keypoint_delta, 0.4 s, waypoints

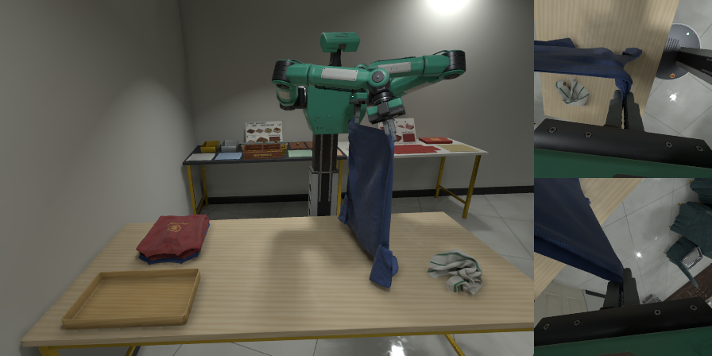R 410 219 932, 11 85 -51, 83 -36 -43, 3. L 403 220 1314, -3 99 -11, -3 11 99, 4. Base. Camera 797, -1 35 94, 100 3 0

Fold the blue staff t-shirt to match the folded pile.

R451545500500498497493501500 L454544501493501501493499492 B500500500
